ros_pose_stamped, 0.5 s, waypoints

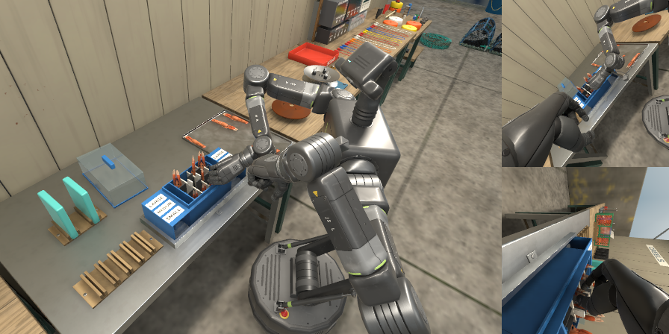R 452 38 986, 72 -31 -63, 41 91 2, 2, tips 15 35 125, 16 59 126, 6 44 68, -10 42 60, -22 40 54. L 261 302 1236, 0 0 -100, -65 76 0, 9, tips 15 -30 124, 16 -65 126, 6 -43 74, -10 -40 66, -21 -40 59. Base. Camera 300 783 1753, 2 -73 -68, -99 -9 7
right_pose: {position: {x: 0.4520, y: 0.0378, z: 0.9856}, orientation: {x: 0.195, y: 0.881, z: -0.082, w: 0.424}}
right_gripper: {position: 0.0018}
right_thumb: {thumb_x: 0.0153, thumb_y: 0.0348, thumb_z: 0.1246}
right_index: {index_x: 0.0161, index_y: 0.0592, index_z: 0.1257}
right_middle: {middle_x: 0.0062, middle_y: 0.0440, middle_z: 0.0677}
right_ring: {ring_x: -0.0102, ring_y: 0.0418, ring_z: 0.0601}
right_little: {little_x: -0.0216, little_y: 0.0402, little_z: 0.0542}
left_pose: {position: {x: 0.2609, y: 0.3025, z: 1.2360}, orientation: {x: 0.344, y: -0.939, z: 0.000, w: 0.002}}
left_gripper: {position: 0.0094}
left_thumb: {thumb_x: 0.0149, thumb_y: -0.0296, thumb_z: 0.1243}
left_index: {index_x: 0.0155, index_y: -0.0646, index_z: 0.1258}
left_middle: {middle_x: 0.0064, middle_y: -0.0433, middle_z: 0.0743}
left_ring: {ring_x: -0.0097, ring_y: -0.0399, ring_z: 0.0660}
left_little: {little_x: -0.0214, little_y: -0.0395, little_z: 0.0591}
base: {forward: 0.0000, left: 0.0000, turn_left: 0.000}

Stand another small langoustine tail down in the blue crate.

right_pose: {position: {x: 0.4521, y: 0.0377, z: 0.9851}, orientation: {x: 0.195, y: 0.881, z: -0.082, w: 0.424}}
right_gripper: {position: 0.0066}
right_thumb: {thumb_x: 0.0155, thumb_y: 0.0291, thumb_z: 0.1249}
right_index: {index_x: 0.0161, index_y: 0.0582, index_z: 0.1257}
right_middle: {middle_x: 0.0061, middle_y: 0.0440, middle_z: 0.0678}
right_ring: {ring_x: -0.0103, ring_y: 0.0419, ring_z: 0.0603}
right_little: {little_x: -0.0212, little_y: 0.0402, little_z: 0.0541}
left_pose: {position: {x: 0.2610, y: 0.3025, z: 1.2361}, orientation: {x: 0.344, y: -0.939, z: 0.000, w: 0.001}}
left_thumb: {thumb_x: 0.0148, thumb_y: -0.0296, thumb_z: 0.1243}
left_index: {index_x: 0.0161, index_y: -0.0648, index_z: 0.1258}
left_middle: {middle_x: 0.0063, middle_y: -0.0433, middle_z: 0.0745}
left_ring: {ring_x: -0.0098, ring_y: -0.0406, ring_z: 0.0655}
left_little: {little_x: -0.0212, little_y: -0.0395, little_z: 0.0585}
